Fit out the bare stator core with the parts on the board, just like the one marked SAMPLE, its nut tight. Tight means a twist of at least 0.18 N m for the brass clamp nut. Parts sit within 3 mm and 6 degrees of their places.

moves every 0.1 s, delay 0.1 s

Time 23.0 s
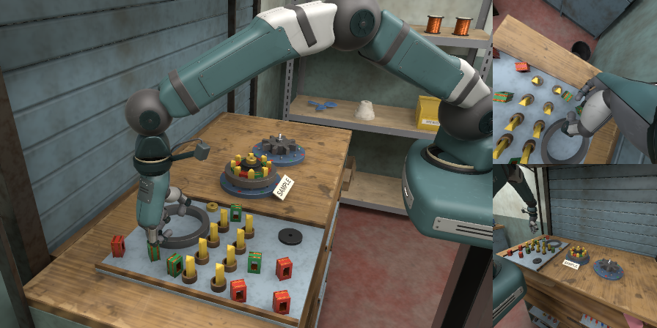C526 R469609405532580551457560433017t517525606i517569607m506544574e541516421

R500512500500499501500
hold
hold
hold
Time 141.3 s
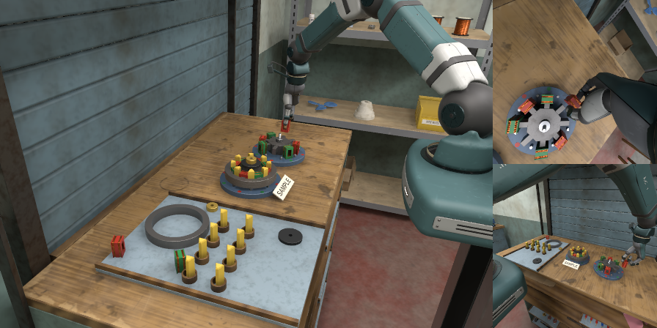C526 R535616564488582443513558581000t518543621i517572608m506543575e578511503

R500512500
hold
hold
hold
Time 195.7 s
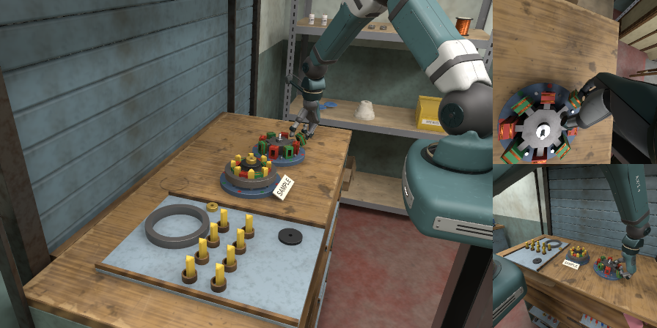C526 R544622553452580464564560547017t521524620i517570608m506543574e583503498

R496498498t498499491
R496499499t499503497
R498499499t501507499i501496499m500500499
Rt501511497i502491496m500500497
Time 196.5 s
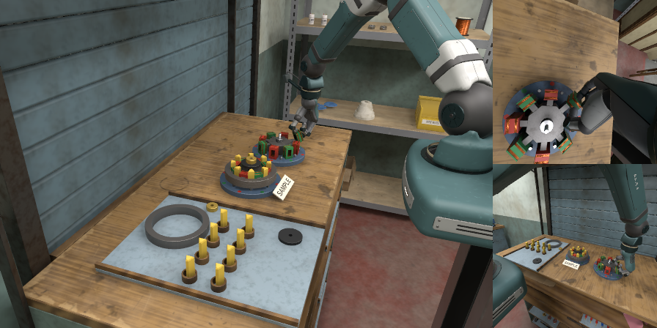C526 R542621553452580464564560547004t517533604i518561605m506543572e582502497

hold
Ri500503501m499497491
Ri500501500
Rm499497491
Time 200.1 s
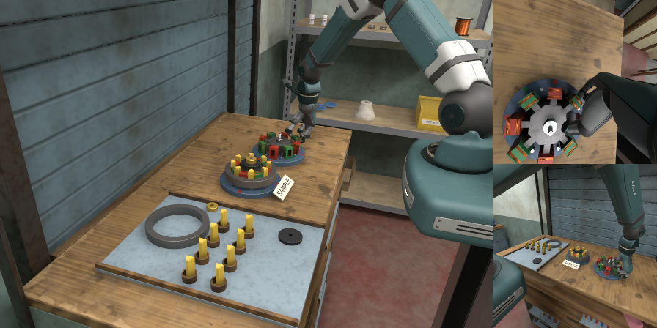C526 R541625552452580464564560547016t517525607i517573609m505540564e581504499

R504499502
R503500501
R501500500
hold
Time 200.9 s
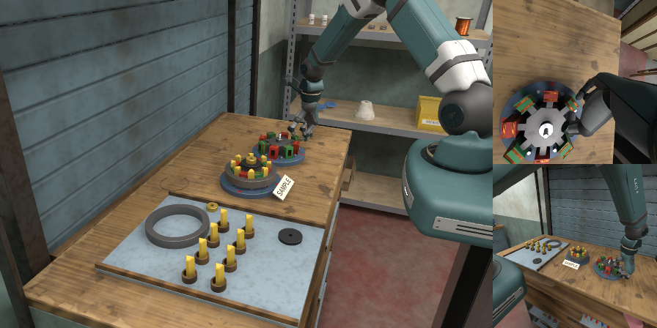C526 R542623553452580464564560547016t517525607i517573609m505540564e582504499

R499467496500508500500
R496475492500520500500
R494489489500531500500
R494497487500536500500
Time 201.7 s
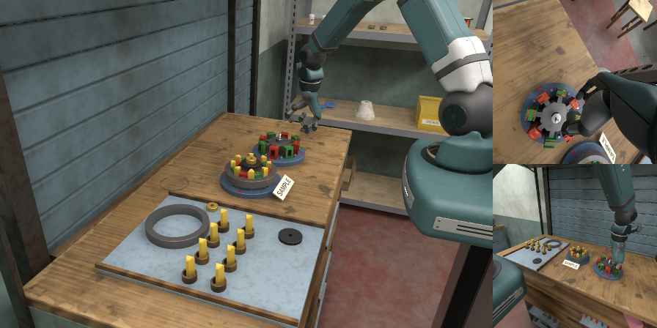C526 R539611547440580507579560491016t517525607i517573609m505540564e583493487

R500504494499518500500
R500503497499509500500
hold
R500500500500500500500
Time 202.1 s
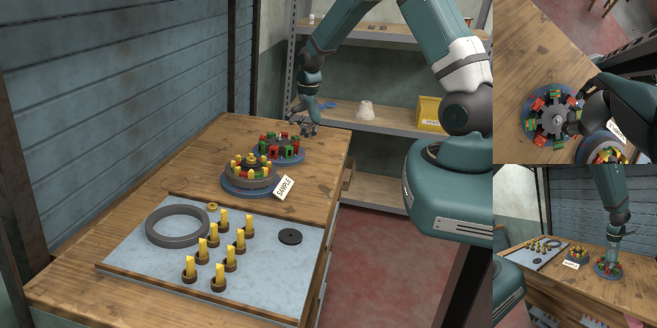C526 R539613545443580520575560473016t517525607i517573609m505540564e582492486

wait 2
Rt500498503i500504505m500499504
Rt501489513i500514514m500501523
Rt502475517i501526516m499526553
Rt501468513i503528509m499559556
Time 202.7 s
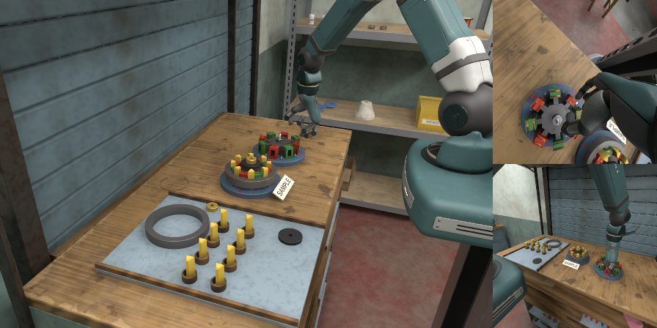C526 R539613545443580520575560473021t517522611i516578615m505538570e582492486

Rt500473505i505518502m499558538
Rt497485499i502507499m500540511
Rt497494499i502502500m500521500
Ri501500500
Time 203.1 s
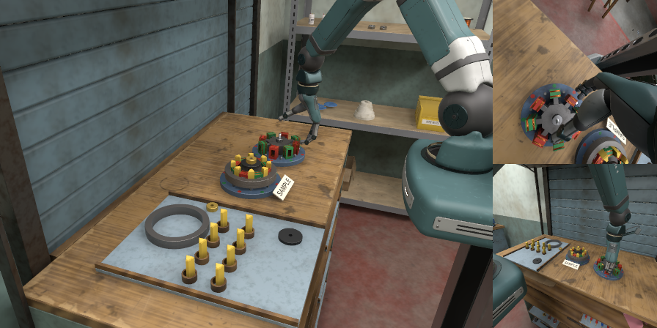C526 R539613545443580520575560473096t518489624i520606624m504595626e582492486

hold
hold
Rm500501500
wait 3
R498508500500497500500
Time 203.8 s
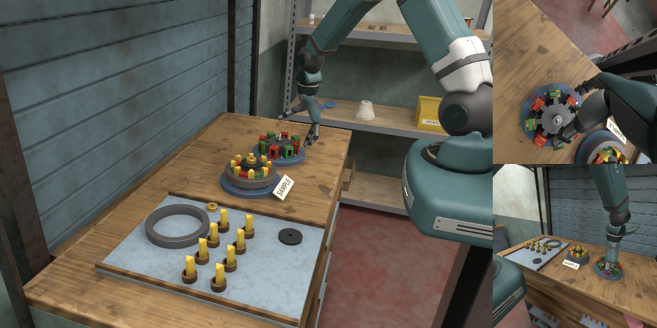C526 R539613545443580520575560473096t515488623i521604625m504606625e582492486

R496516501500493500500
R495519502500492500500
R495517502500493500500
R494510501
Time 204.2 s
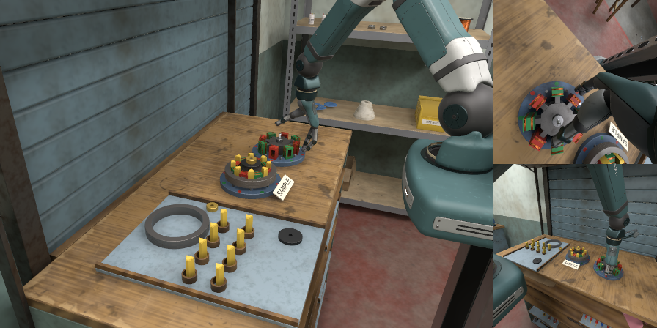C526 R538618545442580516577560479096t515488623i521604625m504606625e580495488

R493503502500500500500
R492500503500506500500
R492500503500510500500
R493500502500508500500
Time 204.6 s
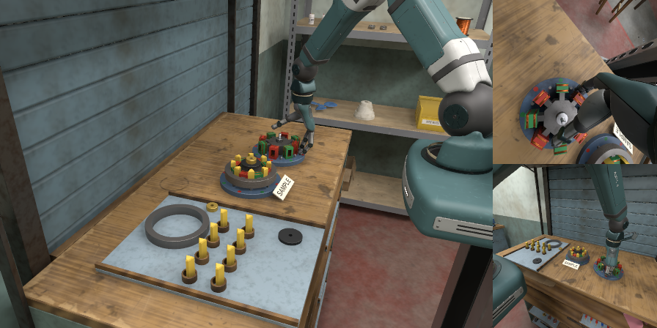C526 R535620546442580516577560479096t515488623i521604625m504606625e578498490

R495500502
R497500502
hold
Ri500501500
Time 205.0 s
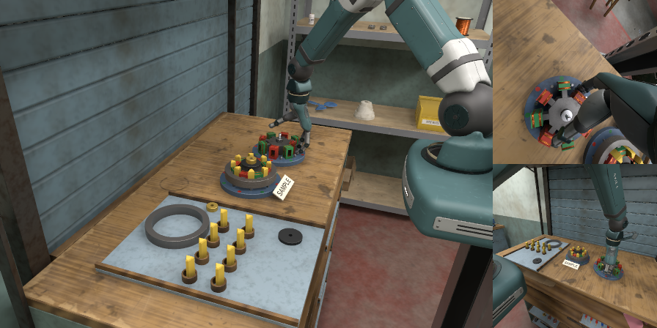C526 R533620547444580519576560473096t515488623i521605624m504607625e577499490

hold
R501500500i500501500
R507500497m500499500
R515499495501499501500
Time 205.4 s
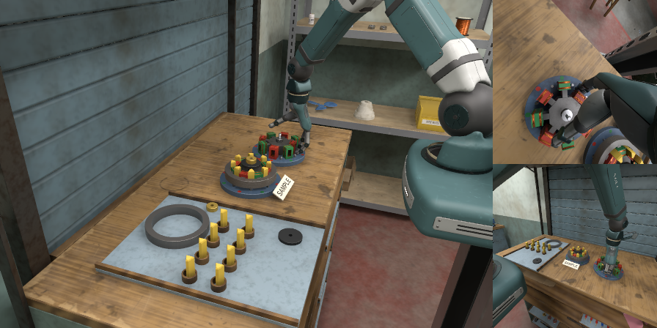C526 R533620547444580519576560473096t515488623i521606624m504607625e577499490

R518497500501490501500
R515497506500478500500i500501500
R508499512499469500500
R502501515500465500500
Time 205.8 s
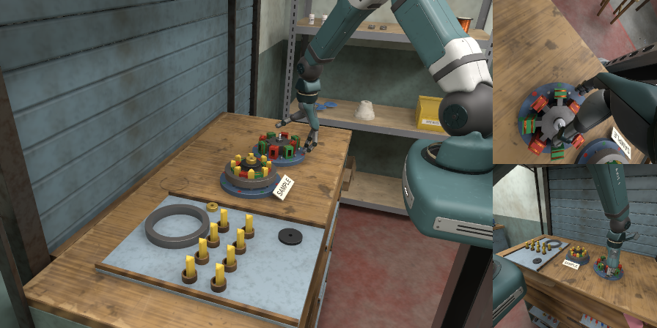C526 R539619547441580511578560486096t515488623i521605624m504606625e581496490

R497502515500464500500
R494502513500466500500
R494502510500472500500
R495501506500480500500
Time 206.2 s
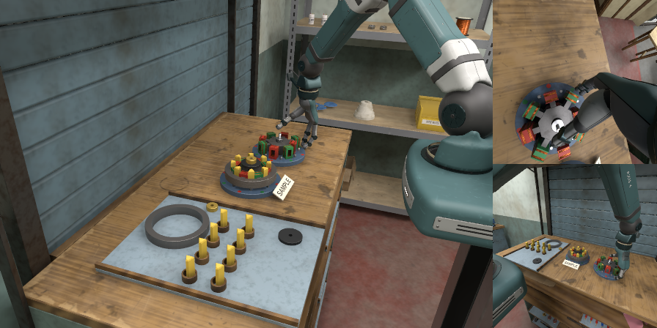C526 R539620552443580480575560526096t515488623i521606624m504606625e581501495

R495501501500490500500
R492500497501498500500
R490500495501504500500
R489500495500507500500
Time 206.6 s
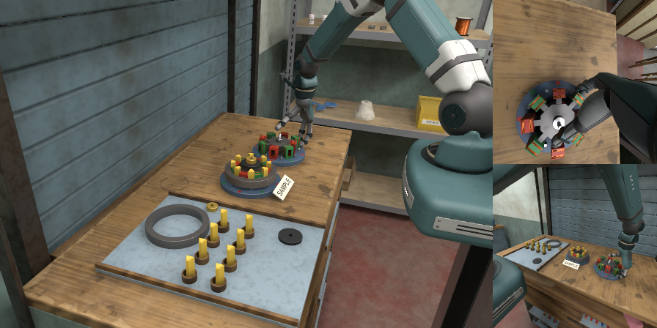C526 R537620552448580470569560540096t515488623i521606624m504606625e580503496

R491500496500506500500
R493500497
hold
R498500500
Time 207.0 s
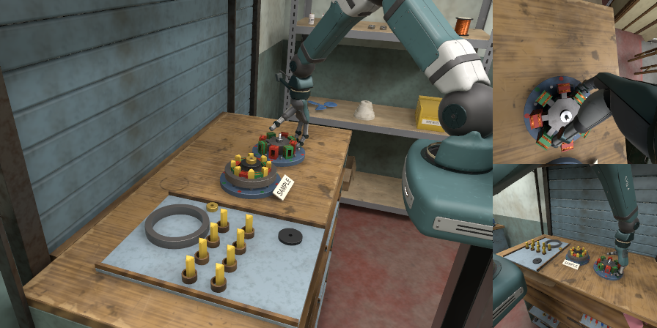C526 R533620550446580474572560535096t515488623i521606624m504606625e578502495

hold
Rm501500501
hold
Ri500499500
hold
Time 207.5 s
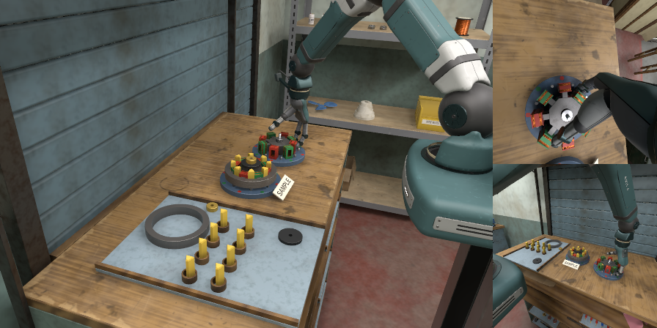C526 R532620550446580474572560534096t515488623i521606624m504607625e578503495

Rm501499500
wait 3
R508500503
R514499508500498500500
R513497513500489500500
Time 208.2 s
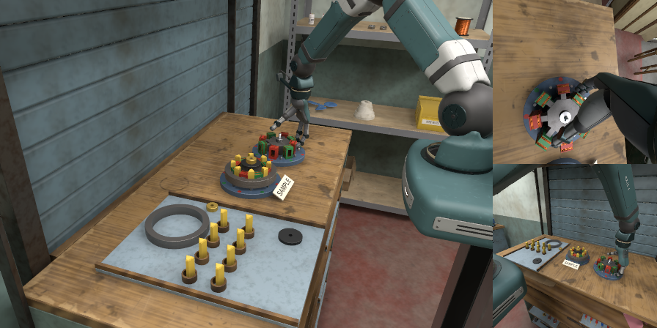C526 R534620551446580474572560535096t515488623i521606624m505606625e578502495

R506497515500477500500
R497500513500468500500m499500500
R490501510500464500500
R487502506500463500500
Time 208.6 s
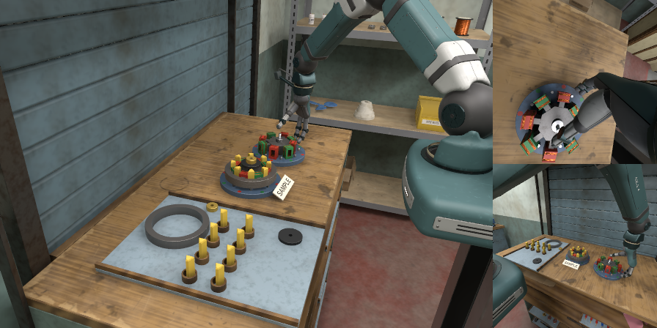C526 R536620556459580456555560558096t515488623i521606624m504606625e580505499

R486502503500464500500
R488502501501471500500
R492501500501480500500
R496500497500489500500
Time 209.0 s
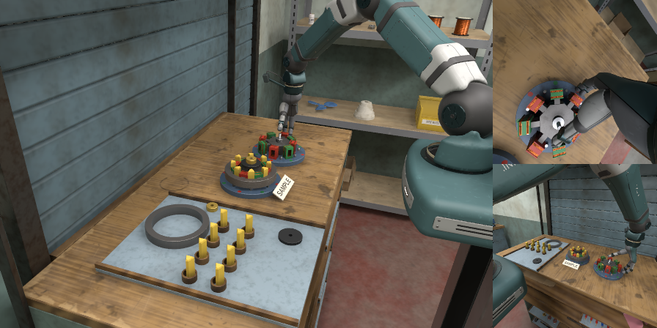C526 R532620557483580442522560577096t515488623i521606624m504606625e576511502

R497501493500498500500
R497500491500506500500
R497500491500510500500
R497500492500509500500
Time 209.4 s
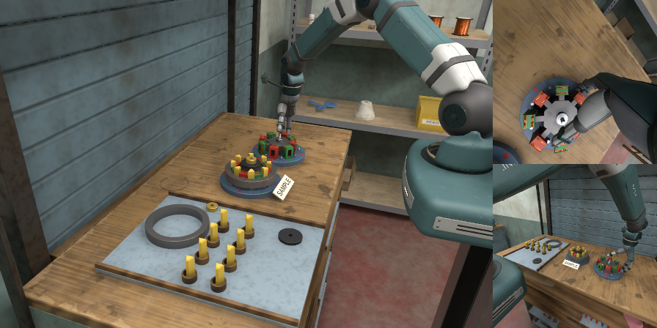C526 R530620554483580442522560577096t515488623i521606624m504606625e575510501

R498500494
Rm501501500
R499500499
hold
hold
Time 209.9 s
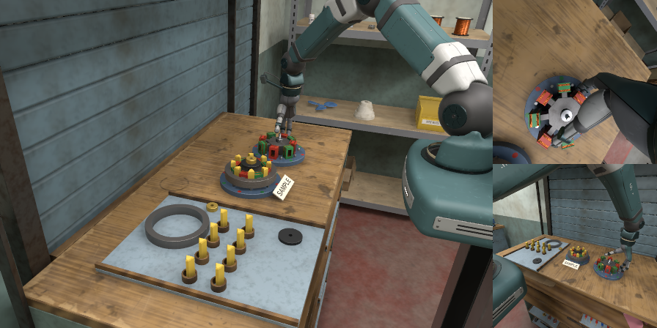C526 R529620552480580443526560575096t515488623i521606624m504607625e575509499

hold
R500501500
hold
Rm501500500
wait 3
R502499507
R504498515500499500500
R501498518500490500500
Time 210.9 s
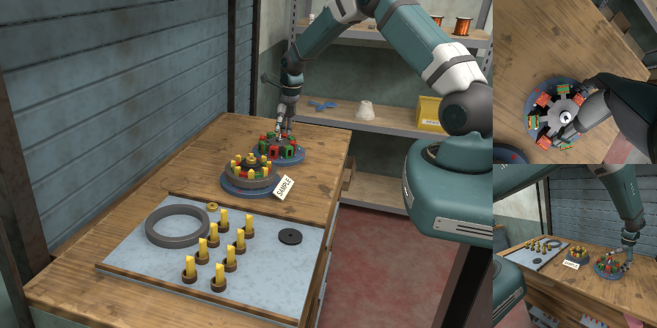C526 R530620554480580443526560576096t515488623i521606624m505607625e575509500

R495498515500479500500m499500500
R488499509500470500500
R485501501500465500500
R486502495500464500500
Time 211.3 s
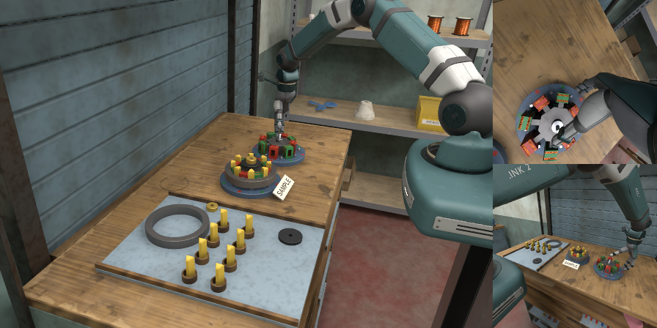C526 R528620559500580440500560580096t515488623i521606624m504607625e574515503

R488502491500466500500
R491501492500472500500
R494501494500481500500
R499501494500490500500
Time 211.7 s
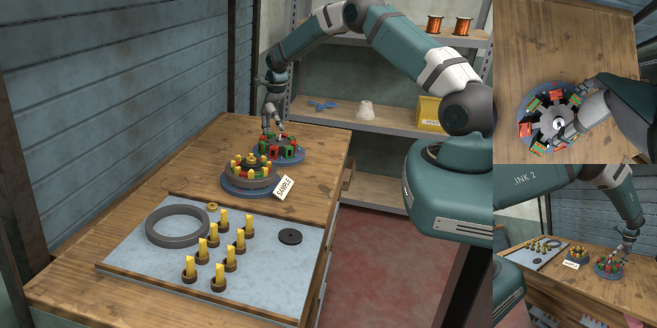C526 R524620557527580446465560571096t515488623i521606624m504607625e569519502

R502501493500497500500
R504501492500504500500
R504500491500507500500
R504500492500505500500
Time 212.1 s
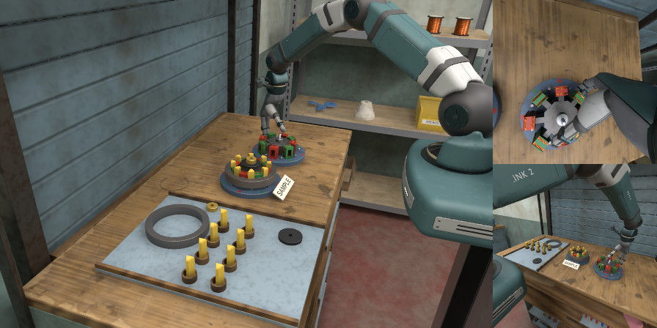C526 R525620554528580447463560571096t515488623i521606624m504606625e569517501

R503500494
hold
hold
Rm501500500
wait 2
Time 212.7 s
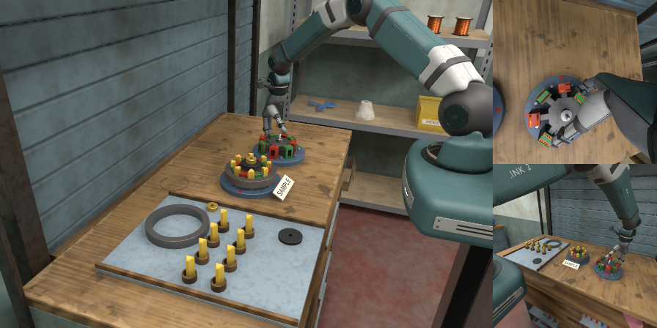C526 R526620552526580446465560572096t515488623i521606624m504607625e570514500

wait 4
Ri499498500
Ri499497501m500499501
R499500501i499496501
R496499508i499494502
R492498514500498500500i499494502
R487498512500488500500i500500501m500501499
R485498505500476500500i501505499
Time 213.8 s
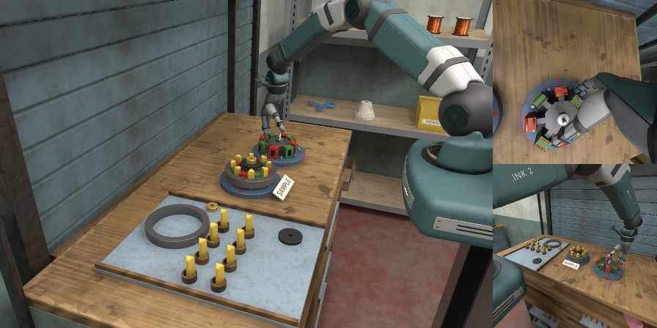C526 R524620555527580446464560572096t515488623i520600625m504606626e569517501

R486499496500468500500
R490500490500464500500
R494502486500463500500
R498502486500465500500i500501500
